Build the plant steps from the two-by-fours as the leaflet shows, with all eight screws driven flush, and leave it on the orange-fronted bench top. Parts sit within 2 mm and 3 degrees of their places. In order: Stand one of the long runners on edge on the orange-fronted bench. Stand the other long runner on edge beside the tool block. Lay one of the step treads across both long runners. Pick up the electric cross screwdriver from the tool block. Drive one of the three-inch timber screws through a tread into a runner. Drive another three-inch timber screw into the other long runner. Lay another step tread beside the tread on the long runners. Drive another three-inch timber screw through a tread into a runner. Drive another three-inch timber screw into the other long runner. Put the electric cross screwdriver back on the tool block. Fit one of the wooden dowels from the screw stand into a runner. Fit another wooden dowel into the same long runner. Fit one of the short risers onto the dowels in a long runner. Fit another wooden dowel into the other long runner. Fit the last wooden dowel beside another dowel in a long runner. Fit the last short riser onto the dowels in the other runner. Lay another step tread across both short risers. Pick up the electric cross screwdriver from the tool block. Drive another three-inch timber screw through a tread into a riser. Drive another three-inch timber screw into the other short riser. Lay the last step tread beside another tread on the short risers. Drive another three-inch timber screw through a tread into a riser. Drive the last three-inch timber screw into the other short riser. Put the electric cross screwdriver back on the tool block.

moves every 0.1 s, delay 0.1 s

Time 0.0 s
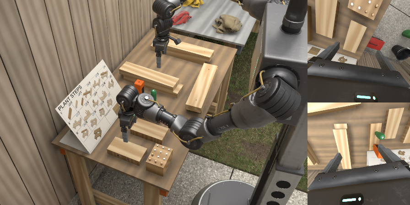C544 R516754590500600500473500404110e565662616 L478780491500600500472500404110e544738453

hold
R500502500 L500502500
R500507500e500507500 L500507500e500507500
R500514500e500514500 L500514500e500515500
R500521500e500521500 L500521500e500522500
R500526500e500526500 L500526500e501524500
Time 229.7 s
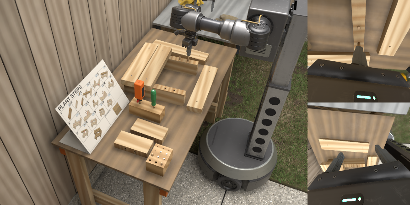C544 R586756724500600500599500486094e626666764 L560798661500600500555500583000e539704611

L500511500
L500516500
L500517500
L500516500
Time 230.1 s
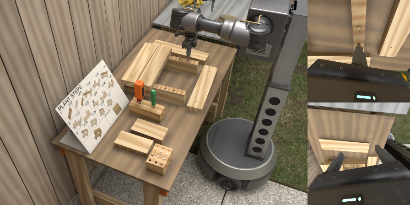C544 R586756724500600500599500486094e626666764 L560801661500600500555500583000e539707611

L500520500
L500519500
hold
hold
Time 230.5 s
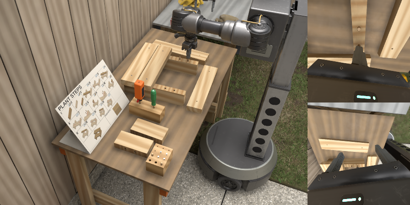C544 R586756723500600501599500486094e626666764 L560803661500600500555500583000e539708611

L501520500
L501524500
L501524500
hold
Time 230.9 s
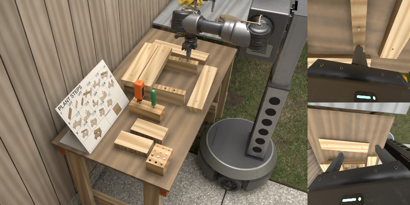C544 R586756723500600501599500486094e626666764 L560804661499600500555500583000e539709611

hold
hold
hold
L500503500
L499485498500499499500
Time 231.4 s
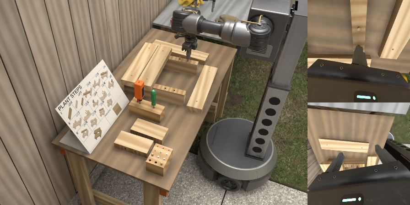C544 R586756723500600501599500486094e626666764 L560805662499600500555500583000e540709611

L496468486500494499500e490472485
L492456472500487500500e486457472
L488459458500480500500e482461461
L486467453500475500500e484464457
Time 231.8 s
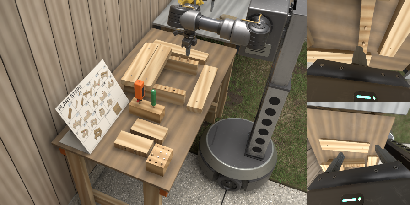C544 R585756724500600500599500486094e626665764 L557793655500600500546500589000e536700606

L484473453500472500500e487467456
L484476454500471500500e489473454
L486477455500470499500e490481450
L487477457500469499500e493483451
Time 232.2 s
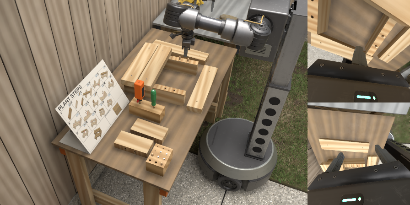C544 R585756724500600500599500486094e626666764 L551782637499600501510500599000e531688589

L487478456500468500500
L486478456499468500500e500478454
L486478457499469500500e504472455
L486478457500469500500e507474452
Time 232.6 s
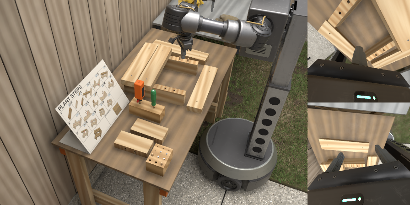C544 R586756723500600500599500486094e626666764 L546774620499600501468499595000e528681570

L487477456500470500500
L486476455500471499500
L485476454500473499500
L485478455500476500500
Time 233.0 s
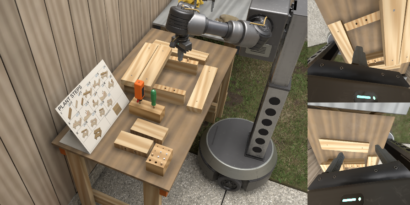C544 R586756724500600500599500486094e626666764 L540764603500600501434499575000e531673550

L487479459499481500500e519482458
L490482465499486500500e519480467
L494488479499492500500
L497495491500496500500
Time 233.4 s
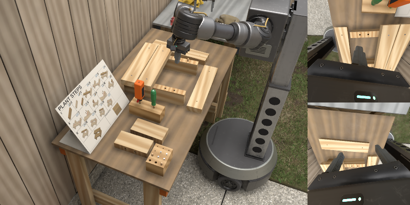C544 R585756723500600500599500486094e626666764 L536757588499600501418499557000e538667532

L499500499
hold
hold
hold
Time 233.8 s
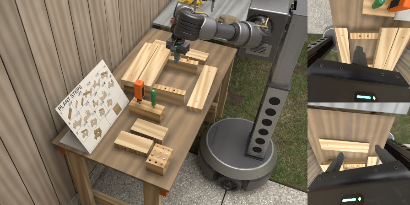C544 R585756724500600500599500486094e626666764 L535756587500600501417499555000e539666530

hold
B500500504
B500500511
B500500519
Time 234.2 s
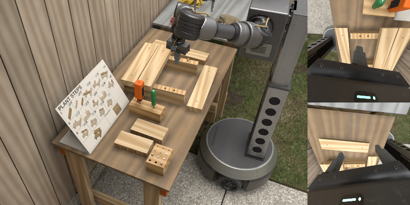C544 R585756723500600500599500487094e625666764 L535756587500600501416499555000e540666530

B500500527
L500500498 B500500535
R499500499 B500500542
B500500548
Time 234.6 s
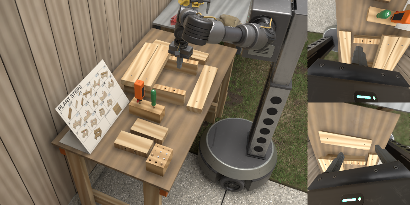C544 R576756716500600500600500496094e615666761 L539756576500600501412499547000e547666521

R500500499 B500500554
R500500499 B500500560
L501500499 B500500565
B499500571
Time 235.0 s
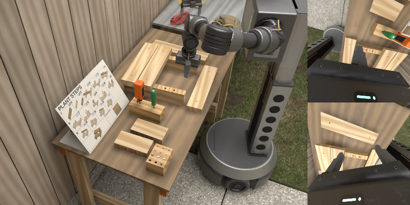C544 R561756701500600500599500512094e593666752 L547756557499600501405499532000e563666504

R500499499 B499500575
B500500579
B500500582
B500500584
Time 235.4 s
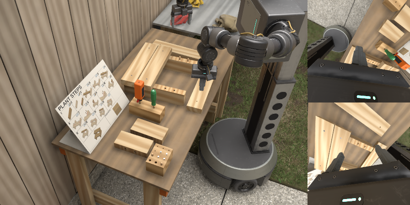C544 R545756676500600500594500534094e565666734 L564756533499600500401499510000e590666486

B499500584
R501500500 L501500500 B500500586
B500500586
B500500584
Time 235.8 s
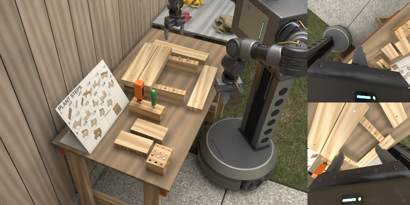C544 R534756646500600501583500556094e540666706 L588756511499600500401499485000e626666472

B499500584
B499500582
B500500579
B500500575
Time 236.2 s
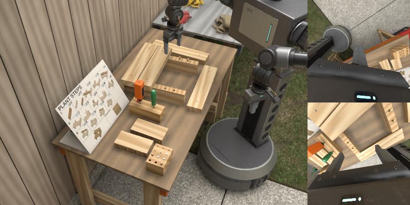C544 R531756614500600501566500575094e522666674 L617756497499600500408499461000e663666468

B500500570
B499500565
B499501560
L500499501 B500501554
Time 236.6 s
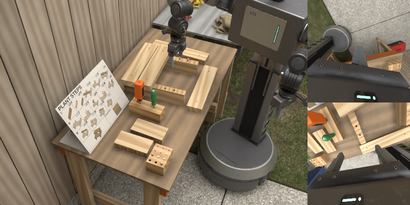C544 R535756588500600501550499587094e513666644 L642757491499600500417499444000e694666472

B500501548
R499500501 L499500500 B500501540
B500501534
B500501526
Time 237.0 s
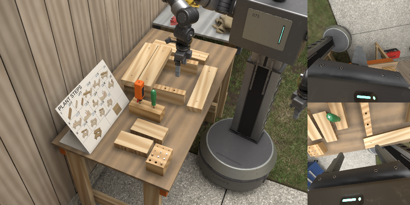C544 R540756571500600501538500593094e511666622 L660756489499600500426499433000e715666479

B499501518
R500500501 L499499500 B499501510
R499500502 B502501504
B509501498
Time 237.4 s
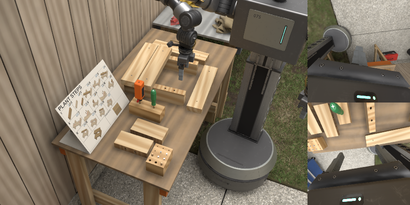C544 R543756566500600501533500594094e511666614 L666756490499600500429499429000e723666482

B520500493
L498502498 B532500487
B543499481
B552499478
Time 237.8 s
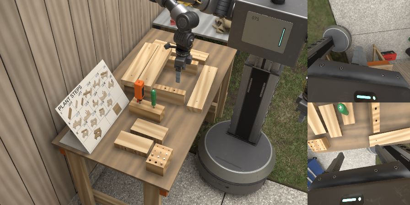C544 R537756559499600500534500594094e507666608 L660756482499600499429499430000e718666476

B559498477
B564498476
B567498476
R500500500 B567498478
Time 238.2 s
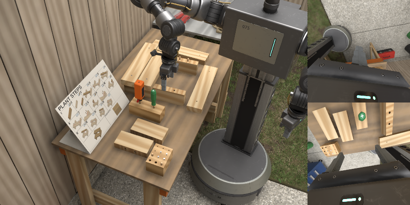C544 R519756545500600500539500592094e493666596 L637756460499600500425499434000e697666452

L499500499 B565498479
B562498480
B555498483
L502499502 B547498486
